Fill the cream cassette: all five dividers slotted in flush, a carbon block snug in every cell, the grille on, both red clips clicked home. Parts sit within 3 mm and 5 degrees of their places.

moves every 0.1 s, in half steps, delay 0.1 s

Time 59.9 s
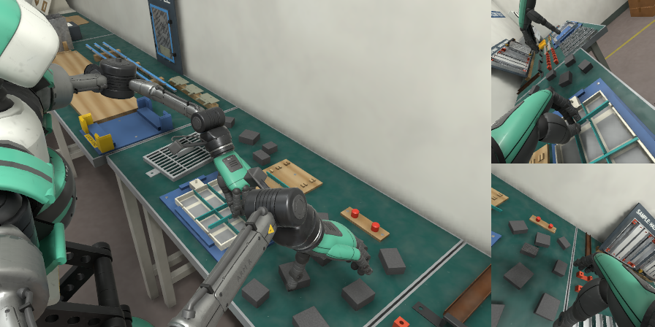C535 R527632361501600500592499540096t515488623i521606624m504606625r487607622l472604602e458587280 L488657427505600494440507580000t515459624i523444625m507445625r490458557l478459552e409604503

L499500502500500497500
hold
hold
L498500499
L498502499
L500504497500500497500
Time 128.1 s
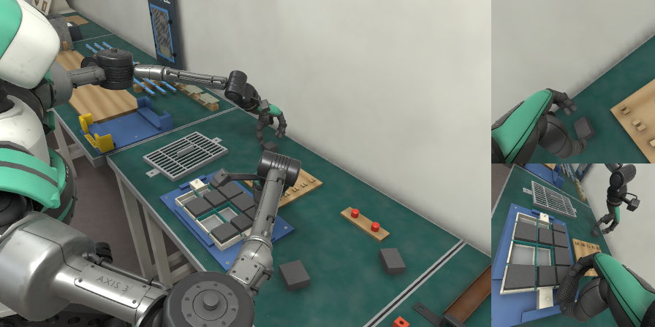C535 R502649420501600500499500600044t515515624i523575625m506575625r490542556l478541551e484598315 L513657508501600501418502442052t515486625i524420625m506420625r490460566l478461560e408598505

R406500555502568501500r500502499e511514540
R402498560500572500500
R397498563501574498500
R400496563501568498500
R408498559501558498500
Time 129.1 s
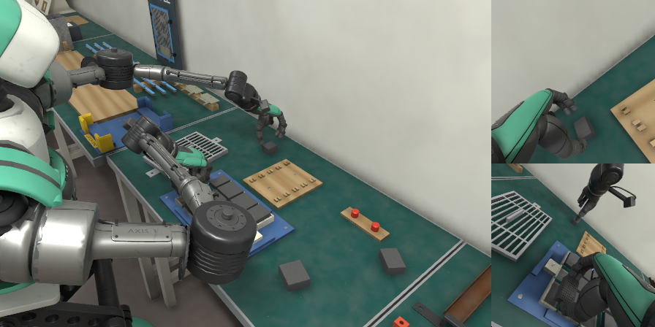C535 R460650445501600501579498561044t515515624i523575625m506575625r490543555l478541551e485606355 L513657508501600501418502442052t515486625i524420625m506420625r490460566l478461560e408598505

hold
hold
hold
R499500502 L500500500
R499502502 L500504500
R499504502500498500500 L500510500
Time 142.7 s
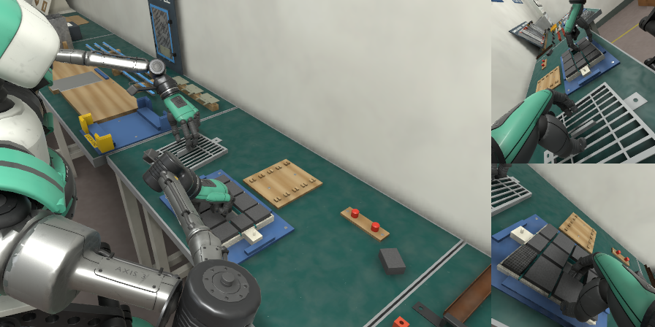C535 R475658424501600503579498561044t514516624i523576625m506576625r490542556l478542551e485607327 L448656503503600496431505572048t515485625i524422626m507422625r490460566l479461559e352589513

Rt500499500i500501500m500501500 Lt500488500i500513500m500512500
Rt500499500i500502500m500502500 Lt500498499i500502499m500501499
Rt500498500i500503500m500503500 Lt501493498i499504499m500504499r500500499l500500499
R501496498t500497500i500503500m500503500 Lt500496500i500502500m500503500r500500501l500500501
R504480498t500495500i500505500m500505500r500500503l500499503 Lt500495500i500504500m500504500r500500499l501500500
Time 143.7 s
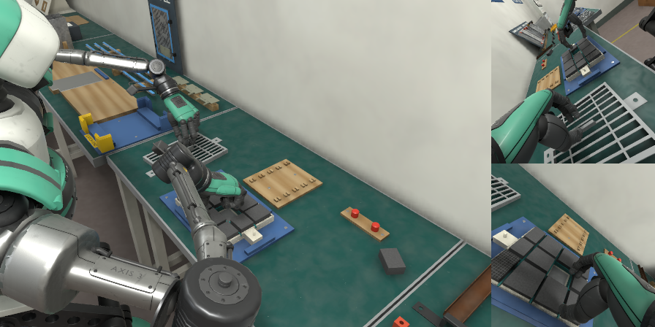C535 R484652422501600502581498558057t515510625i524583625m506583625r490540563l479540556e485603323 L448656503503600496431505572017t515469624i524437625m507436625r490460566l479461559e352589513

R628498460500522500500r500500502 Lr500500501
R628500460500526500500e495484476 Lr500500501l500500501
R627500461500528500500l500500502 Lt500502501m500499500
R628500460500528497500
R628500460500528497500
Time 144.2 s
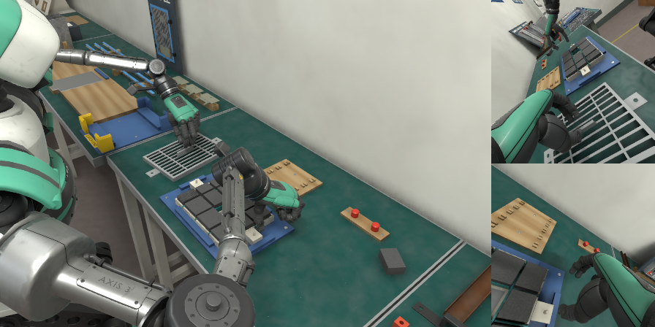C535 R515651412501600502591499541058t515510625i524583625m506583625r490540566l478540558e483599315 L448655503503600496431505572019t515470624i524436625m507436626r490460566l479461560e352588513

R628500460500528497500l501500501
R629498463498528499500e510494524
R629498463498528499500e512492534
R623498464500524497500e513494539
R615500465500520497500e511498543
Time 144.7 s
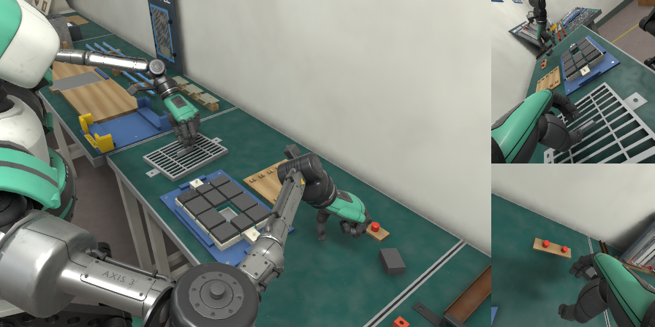C535 R548651401501600501598499518058t515510625i524583625m506583625r490540566l479539560e485598320 L448656503503600496431505572020t515470625i524436625m507436626r490460566l478461560e352589513

R600502469500516497500e510500544
R582504476500512497500e508500543
R556512484
R533518492500504497500
R514516498
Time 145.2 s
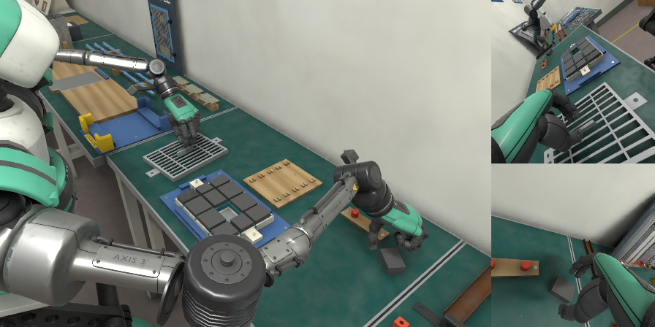C535 R572652393502600500600498505058t515510625i524583625m506583625r490540566l479540560e487598330 L448656503503600496431505572020t515470625i524436625m507436626r490460566l478461560e353588513

hold
hold
R499500502
hold
R499506502t500501500i500499500m500499500
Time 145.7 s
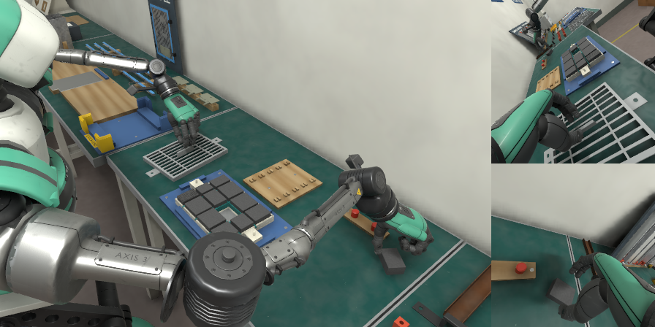C535 R573654393503600500600497504058t515510625i524583625m506583625r490540566l479540560e487599331 L448656503503600496431505572020t515470625i524436625m507436626r490460566l478461560e353588513

R498516499t500506500i500497500m500497500r500500499l500500499
R497524498503498500500t500502500i500498500m500498500r500501500l500499500
R498524499t500503500r500500499
R500518500t499500500m500499500r500500501
R500514500
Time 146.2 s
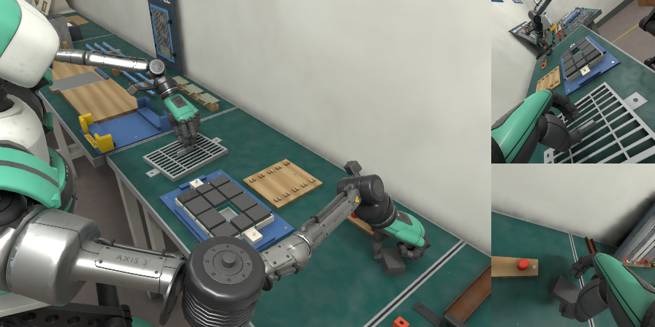C535 R573658393503600501600497505052t515513625i524581625m506581626r490541566l479539560e487601331 L448656503503600496431505572020t515470625i524436625m507436626r490460566l478461560e353588513

R500510500
hold
Rt501500500
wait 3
Rt500503500i500497500m500497500
Rt500505500i500495500m500495500
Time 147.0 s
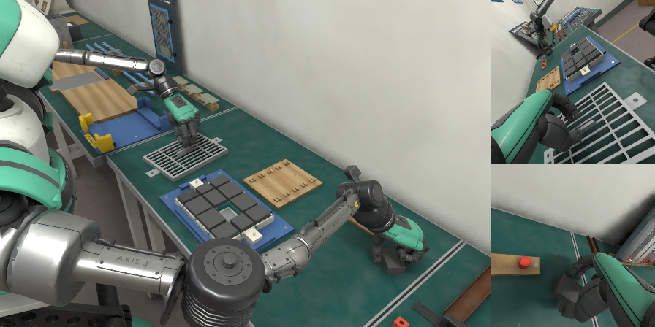C535 R573661393503600501600497505052t515514625i524581625m506580626r490540566l479539560e487602331 L448656503503600496431505572020t515470625i524436625m507436626r490460566l478461560e353588513

Ri500495500m500495500
Rt500504500i500495500m500495500
Rt500504500i500495500m500495500
Rt500504500i500495500m500495500
Rt500505500i500495500m500495500
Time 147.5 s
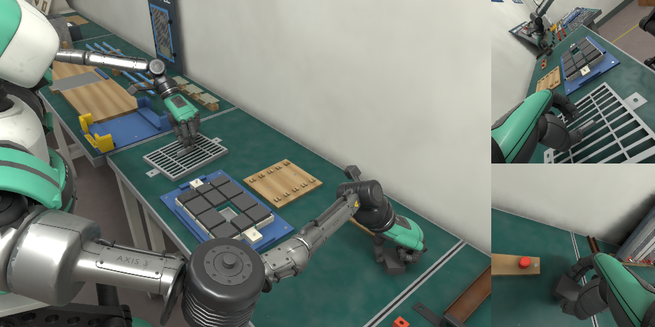C535 R573661393503600501600497505038t515520625i524573625m506572626r490540566l479539560e487602331 L448656503503600496431505572020t515470625i524436625m507436626r490460566l478461560e353588513

Rt499500500i500495500m500494500
Rt500502499i500499499m500499499
Rt500507498i500498499m500498498r500500498l500501499
Rt501514497i500497499m500497498r500500497l501500497
Rt501514497i499495499m500495498
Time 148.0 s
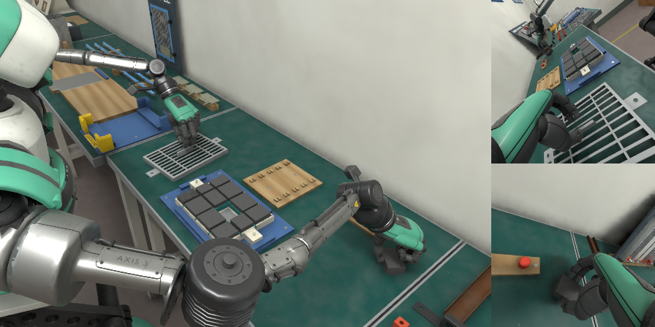C535 R573661393503600501600497505035t515521624i524571625m506570625r490540566l479539559e487602331 L448656503503600496431505572020t515470625i524436625m507436626r490460566l478461560e353588513

R498496499t501512498r500500497l501500497
R498478499m500494498r500500497l501500497
R496458502
R477446511500498500500r500500497l500500498
R450448521499494502500r500500497l500500498
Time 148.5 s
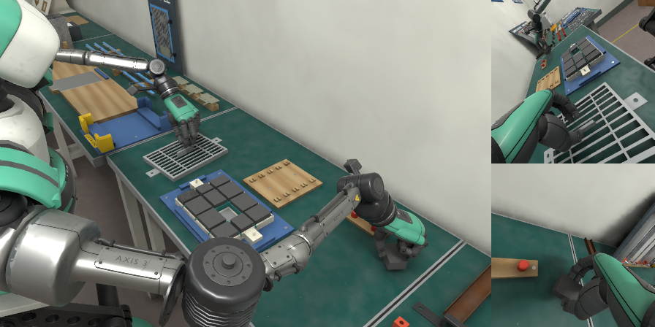C535 R573655393503600501600497505034t515522624i523571625m506570625r490540561l480539555e487601330 L448656503503600496431505572020t515470625i524436625m507436626r490460566l478461560e353588513

R419462533499488502500e497482463
R393480545500482500500r500501497l500501498
R378496552499478502500
R375498553499476502500
R375500553499472502500
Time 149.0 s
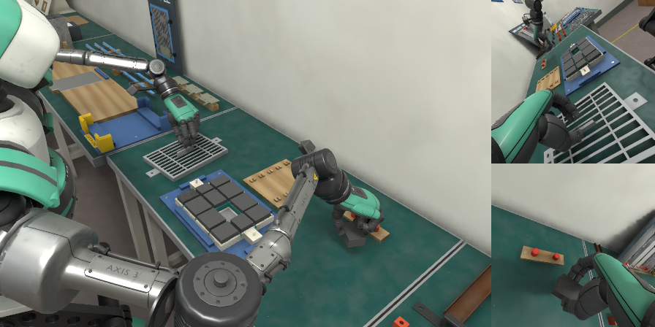C535 R549649404503600501598497518034t515522624i523571625m506570625r491541557l479540552e486598322 L448656503503600496431505572020t515470625i524436625m507436626r490460566l478461560e353589513

R372502553499470502500r499501499l500501499e497500488
R372500553500468503500
R374500554500470503500
R374500554499470502500r500502499l500501500
R375500553499472502500
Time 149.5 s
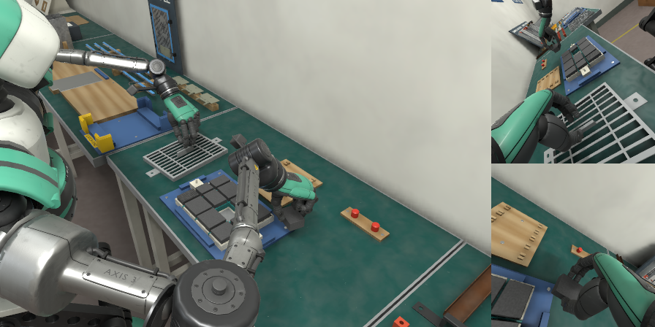C535 R518649417503600502591497542034t516522624i523571625m506570625r490541556l478541551e485599320 L448656503503600496431505572020t515470625i524436625m507436626r490460566l478461560e353589513

R383500548499476502500e506504532
R393502545500480503500e507502538
R409500540500484500500
R425502532500488500500
R446506523500492500500
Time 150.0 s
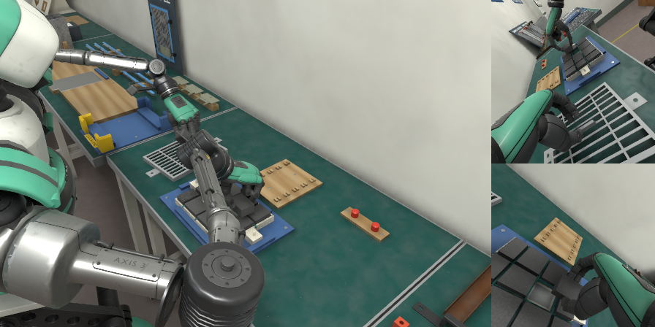C535 R491649429502600502581497558034t516522624i523571625m506570625r490543556l478542551e487601328 L448656503503600496431505572020t515470625i524436625m507436626r490460566l478461560e353588513

R465512514
R484510505500498503500
hold
hold
R500498500
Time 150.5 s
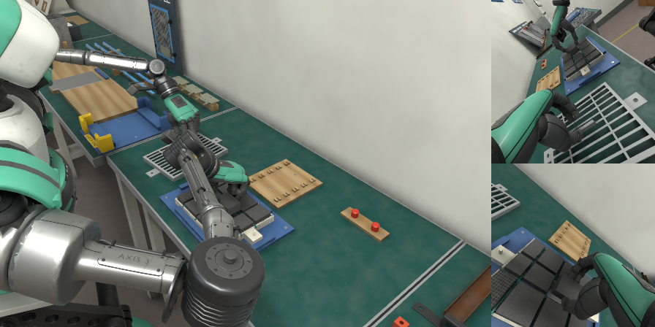C535 R485651432501600502580498561034t516522624i523571625m506570625r490543556l478542551e487603333 L448656503503600496431505572020t515470625i524436625m507436626r490460566l478461560e353588513

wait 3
R500500500 L500504500
R498502499501498498500 L500508500
R497504500 L500510500502500501500
R498506499 L500510500
R500506500 L498510499
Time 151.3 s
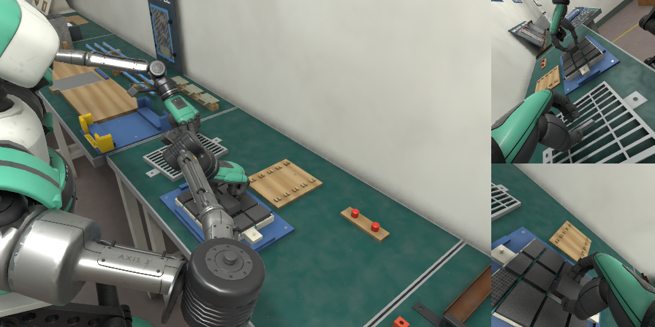C535 R485651432502600502579497561034t516522624i523571625m506570625r490543556l478542551e487603332 L448657503503600496431505572020t515470625i524436625m507436626r490460566l478461560e353589513

R500506500 L498510499
R500508500 L500510500
R498508499 L500510500
R498510499 L500510500
R500508500 L500508500
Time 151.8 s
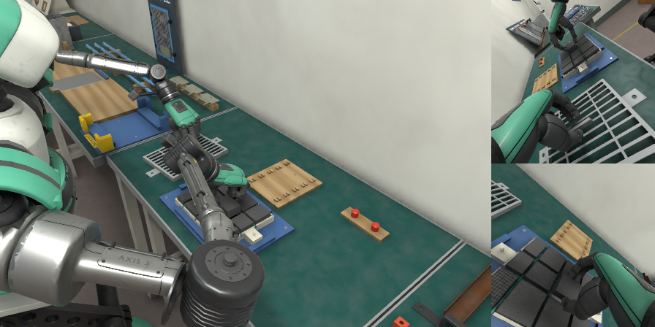C535 R485653432502600502579497561034t516522624i523571625m506570625r490543556l478542551e487604332 L448660503503600497431504572020t515470625i524436625m507436626r490460566l478461560e353589513

R500510500 L500508500
R500508500 L500508500
L500506500
hold
hold
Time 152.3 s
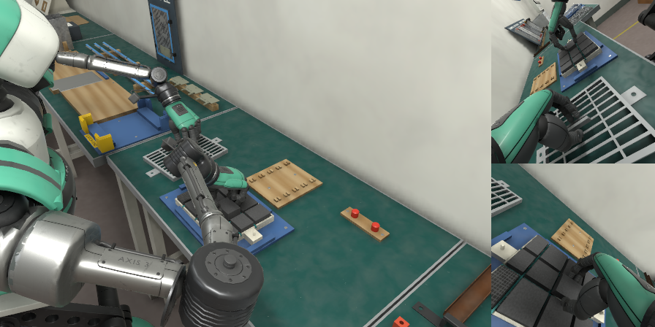C535 R484655432502600502579497561034t515522624i523571625m506570625r490543556l478542551e486605332 L448662503503600497431504572020t515470625i524436625m507436626r490460566l478461560e354590513

hold
Rt500505499i500497499m500497499
Rt500501500i500499500m500499500
Rt500499500i500501500m500501500
Rt500498500i500502500m500502500
Rt500497500i500502500m500502500
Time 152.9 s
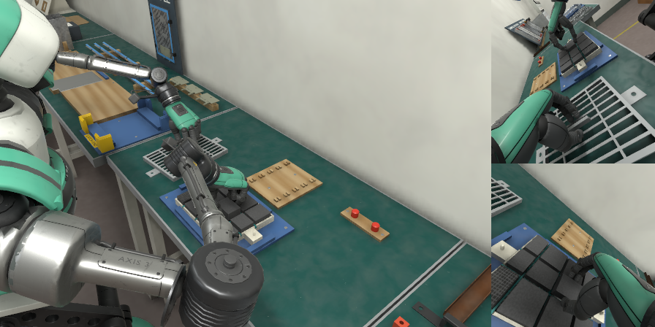C535 R485655432502600502579497561036t515521624i524572625m507572625r490543556l478542551e486605332 L448662503503600497431504572020t515470625i524436625m507436626r490460566l478461560e354590513

Rt500496500i500503500m500503500
Rt500494500i500504500m500505500r500498504l501498502
R501500498t500493500r500499504l501498503
R508488499r500498507l500498505
R521474495t499494501i500501500
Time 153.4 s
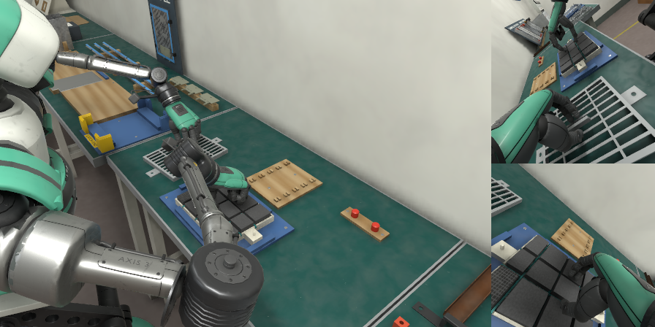C535 R485655432502600502579497561046t515516624i524577625m507577625r490542559l479540553e486605332 L448662503503600497431504572020t515470625i524436625m507436626r490460566l478461560e354590513

R552474493t500499501r500500504e503478482
R581488487t500502500r500500502l501500502e502478474
R608496485t500503500r500500502
R623498481l501500502
R630498481r500500502l500500502
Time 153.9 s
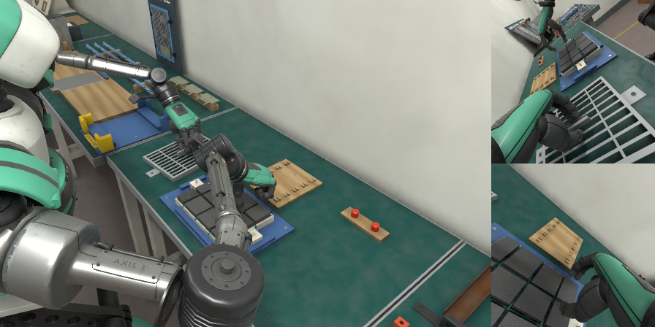C535 R503651429502600502579497561048t515515624i524577625m507578625r490541565l479539558e487601328 L448662503503600497431504572020t515470625i524436625m507436626r490460566l478461560e354590513

R631500479r500499501
R630498481e503488502
R630498481501502496500e505488514
R632498482e505492524
R630498481e505496534
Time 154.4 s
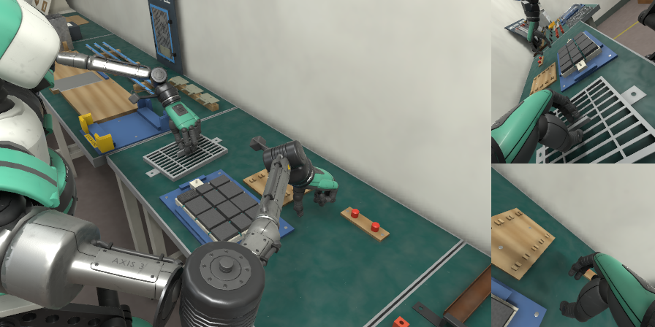C535 R536651424502600502579497561047t515515624i524577625m507578625r490540566l479539559e487599327 L448662503503600497431504572020t515470625i524436625m507436626r490460566l478461560e354590513

R625498482
R613500484
R598502487
R583504488
R556510494
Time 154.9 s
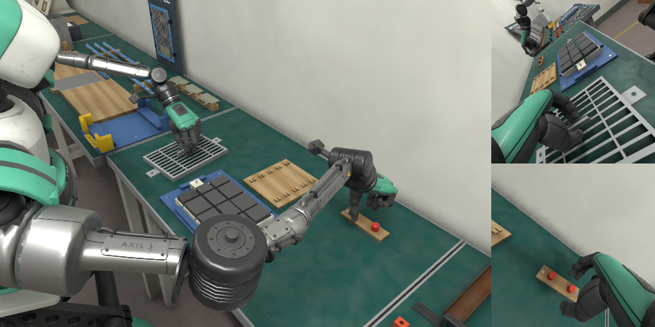C535 R565651419502600502579497561047t515515624i524577625m507578625r490540566l479539559e488598339 L448662503503600497431504572020t515470625i524436625m507436626r490460566l478461560e354590513

R532518496
R514514501
hold
hold
R497500500
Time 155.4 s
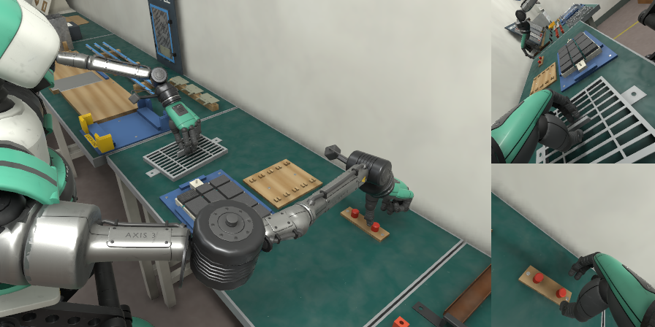C535 R572654418503600502579496561047t515515624i524577625m507578625r490540566l479539559e488600347 L448662503503600497431504572020t515470625i524436625m507436626r490460566l478461560e354590513

hold
hold
Lt500494500i500504500m500506500
hold
Lt500494500i500504500m500506500
Lt500495500i500504500m500506500
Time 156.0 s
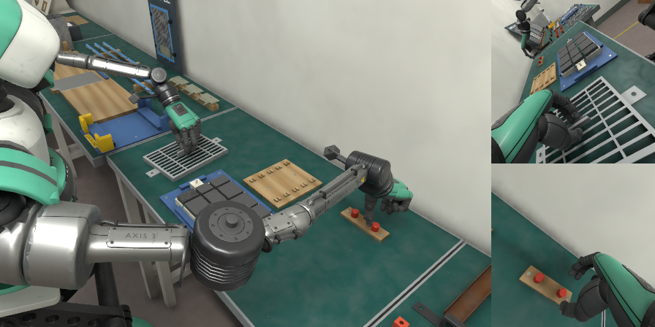C535 R571654418503600502579496561047t515515624i524577625m507578625r490540566l479539559e488600347 L448662503503600497431504572013t515467625i524439625m507440626r490460566l478461560e354590513

Lt500495500i500504500m500506500
Lt500495500i500504500m500506500
Lt500500499i500505500m500501499
Lt500500499i500505500
Li500505500
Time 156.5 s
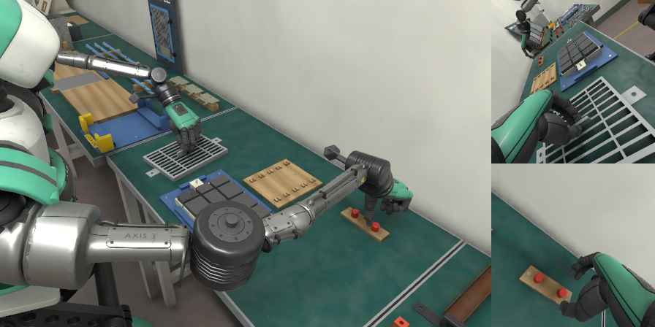C535 R571654418503600502579496561047t515515624i524577625m507578625r490540566l479539559e488600347 L448662503503600497431504572004t515463625i524444625m507445627r490460566l478461560e354590513

Lt500493499i500500499m499504499
Lt501488497i499501498m499506498r500500498l500500498
Lt501484495i498503497m499507497r500500497l501500497
L500490500i499505498
L500472500m500507497r500500497l501499497
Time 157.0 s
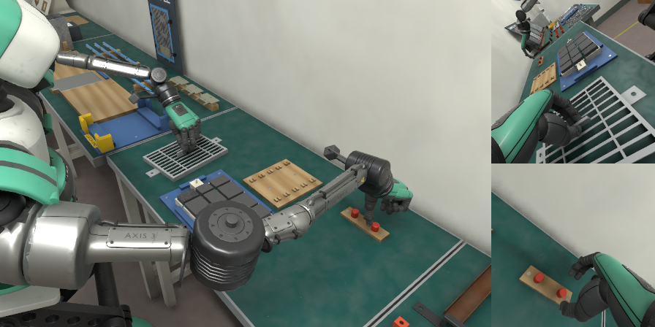C535 R571654418503600502579496561047t515515624i524577625m507578625r490540566l479539559e488600347 L448662504503600497431504572002t515462625i524445625m506446626r490460564l478461558e354590513

L503450492500496500500t501487496r500500497
L508432479500492500500l501500498
L520436453500478500500i498505498m499508496r500500497l500500498
L536456420502460501500
L545478401502446501500r500499497l500500498
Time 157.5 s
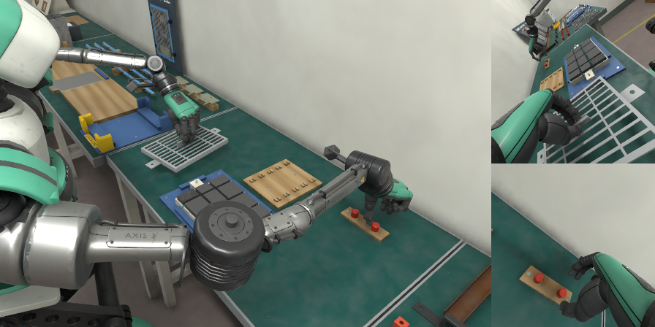C535 R571654418503600502579496561047t515515624i524577625m507578625r490540566l479539559e488600347 L450650499503600497426504567002t515462625i524445625m507446626r490460560l479460555e351588512

L543492403500442500500
L541498413498440499500r500499498l500499498
L539500419498440499500e551508512
L538500421498440499500
L539498419501438498500r499499499l500499499
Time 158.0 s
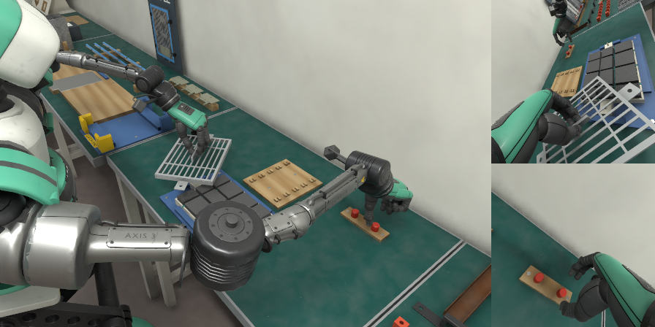C535 R571654418503600502579496561047t515515624i524577625m507578625r490540566l479539559e488600347 L461648476503600499403504524002t515462625i523445625m507446626r490459557l479459552e358589514

L544500409500430500500
L551498399501424498500
L553498397501428498500r500498499
L549500402501436498500e680532436
L541502416501450498500
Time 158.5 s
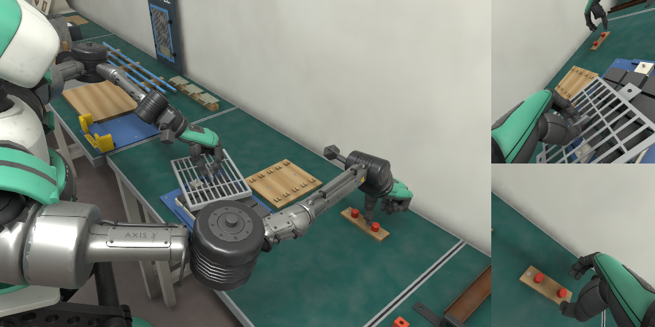C535 R571654418503600502579496561047t515515624i524577625m507578625r490540566l479539559e488600347 L473648453504600501406505467002t515462625i523445625m507446626r490458556l478458551e394597512

L533504430501462498500
L521512451500476500500
L512518469500488500500
L505516489
L502506497t500488496
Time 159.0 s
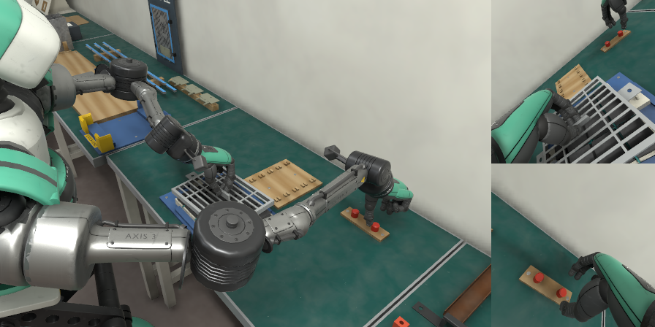C535 R571654418503600502579496561047t515515624i524577625m507578625r490540566l479539559e488600347 L480650437505600503420505440002t515462625i523445625m507446626r490457556l478458551e419602497

L500500500500500500500
hold
hold
Rt500505500i500496500m500495500 L498498499500504500500
L498500499500508500500
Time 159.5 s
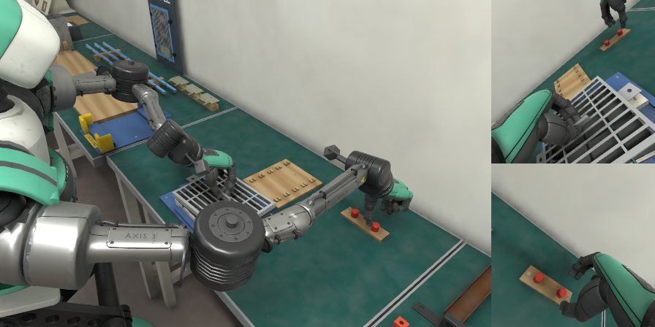C535 R571654418503600502579496561047t515515624i524577625m507578625r490540566l479539559e488600347 L481651437504600503420505440002t515462625i523445625m507446626r490457556l478458551e419603496

Rt500505500i500496500m500495500 L497500500500512500500
Rt500504500i500496500m500495500 L497502500500512500500
Rt500504500i500496500
Rt500502500i500499500m500499500
Rt500506499i500498500m500497499r500501499l500500499
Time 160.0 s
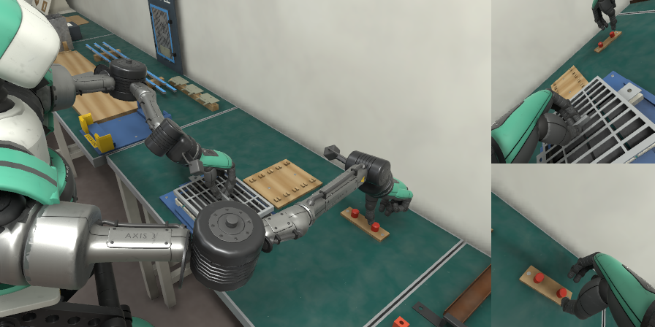C535 R571654418503600502579496561034t515522625i524571625m507570625r490540566l479539559e488600347 L480651437505600503416505447002t515462625i523445625m507446626r490457556l478458551e417603498

Rt500501500i500501500m500499500r500501500l501500500
Rt500505499i500498500m500497500r500500499
R500500500501500498500t499500500i500500501m500501500r500500501l500500501 Lt499488496i500505499m499508496
R498506499t500499500i500499500m500501500
R500510497 L500500500
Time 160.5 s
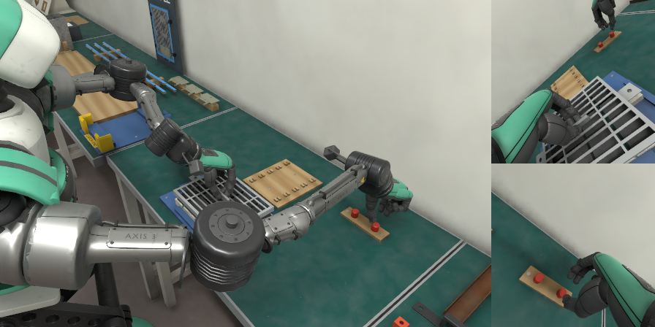C535 R571654418504600502579496561028t515526624i524570626m506568625r490540566l479539559e488600346 L480651436505600503416505446002t515462625i524445625m506446626r490457556l478458551e417603498

R500510497503500500500
R500510497 L500502500
R498510499 L500504500
R500510500 L500504500
R499510502 L500506500
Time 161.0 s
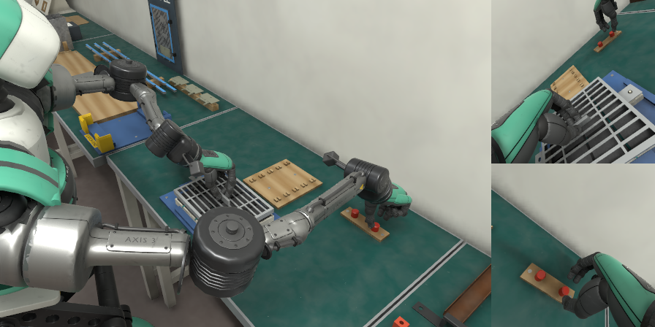C535 R571657418504600504579495561030t515525624i524569625m507569625r490540566l478539560e488601345 L480652437505600503416505446002t515462625i524445626m506446626r490457556l478458551e417603498

R500510500 L500506500
R500510500 L500508500
R498510499 L500508500
R498510499 L498510499
R500508500 L498508499
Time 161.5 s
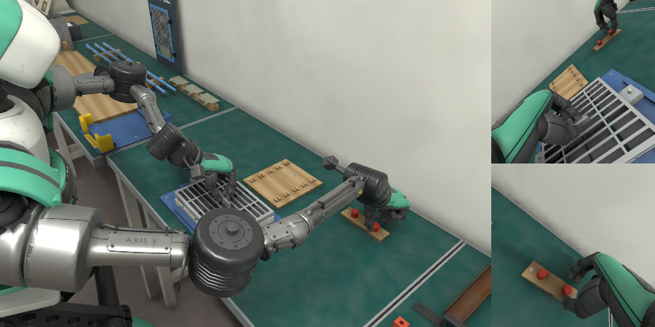C535 R571660418504600504579495561030t515525624i524569625m507569625r490540566l478539560e487603346 L481654437505600503416505446002t515462625i524445626m506446626r490457556l478458551e417604498

R500504500
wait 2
Lt499491497i499504499m500506497
L500500500500502500500t500497499i500501499m500502499
Lt500501500i500499500m500499500
Lt500501500i500498500
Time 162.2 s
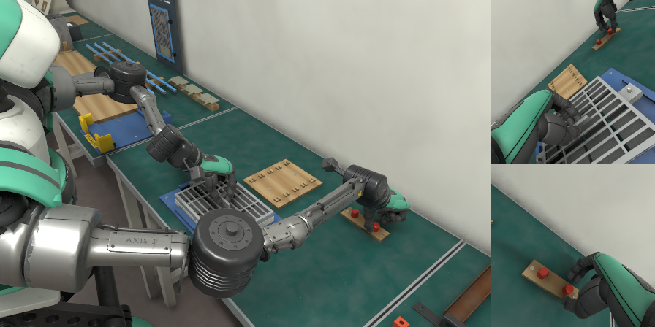C535 R571661418504600504579495561030t515525624i524569625m507569625r490540566l478539560e487603346 L481655437505600503415505447003t515463625i524445625m506446626r490457556l478458551e417604498

Lt500502500i500498500m500498500
L500496500t500502500i500497500m500497500
L500480500t500505500i500495500m500493500r500501501l500501501
L499458504t500505500i500494500m500493500r500501502e502478504
L498440516r500502506l501502505e495466514
L502432534r500501504l501501504e481462523
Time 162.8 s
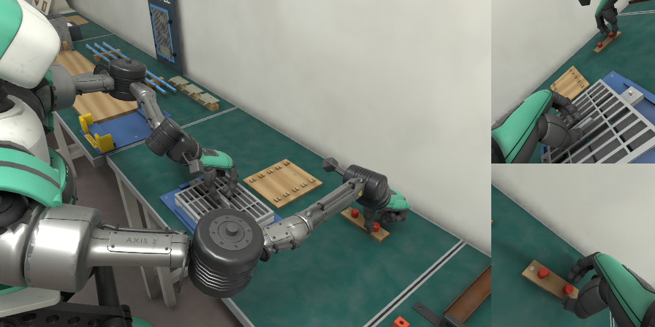C535 R571661418504600504579495561030t515525624i524569625m507569625r490540566l478539560e487603346 L481650437505600503415505447016t515469625i524438625m506438626r490458557l478459552e417603498

L509442566499502502500r500502507
L512458595r500501505l500500505
L512478615498504503500
L514490619498504503500r500500502l501501503
L516498621498504503500e424484533
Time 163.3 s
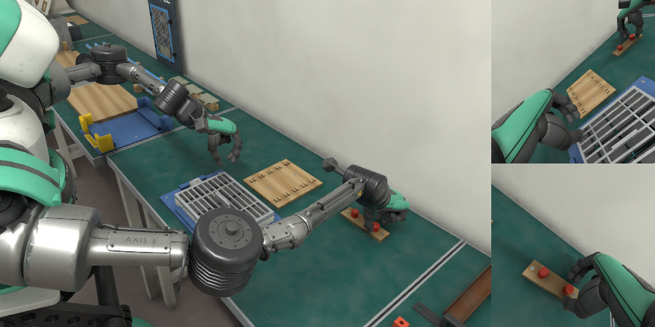C535 R571661418504600504579495561030t515525624i524569625m507569625r490540566l478539560e487603347 L483639458503600501414503449018t515470625i524436625m506437626r490460565l478461559e405595507

L516500618498504503500
L515498612498504503500
L513498601
L511498587499502502500
L509498573
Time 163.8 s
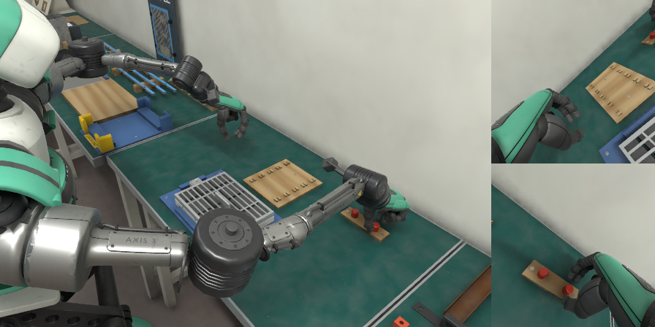C535 R571660418504600504579495561030t515525624i524569625m507569625r490540566l478539560e487603346 L487639486500600500413500452018t515470625i524436625m506437626r490460566l479461559e389593513

L508498558
L505500544
L504500525
hold
hold
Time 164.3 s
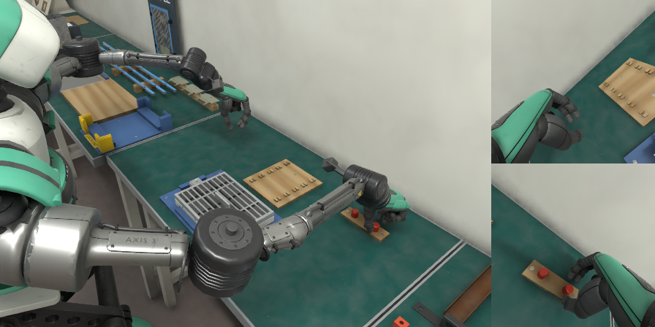C535 R571660418504600504579495561030t515525624i524569625m507569625r490540566l478539560e487603346 L488639498500600499412499452018t515470625i524436625m506437626r490460566l479461559e385593514

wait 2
Rt500502500i500498500m500498500
Rt500504500i500496500m500496500
Rm500496500
Rt500504500i500496500m500496500
Rt500503500i500496500m500496500
Rt500503500i500496500m500496500
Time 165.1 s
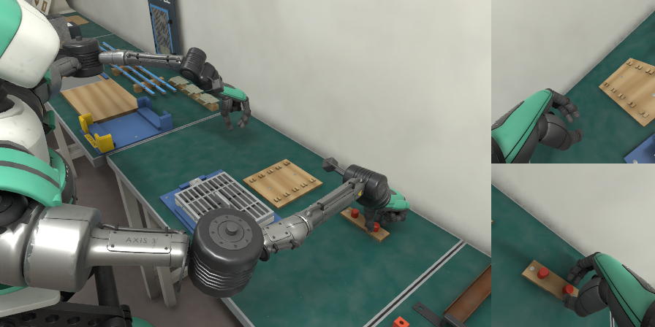C535 R571660418504600504579495561022t515528624i524565625m506565625r490540566l478539560e487603347 L488639498500600500412500452018t515470625i524436625m506437626r490460566l479461559e385593514

Rt500503500i500496500m500496500
Rt500503500i500496500m500496500
Rt500499500i500496500m500496500
Ri500495500m500495500
Ri500495500m499500500
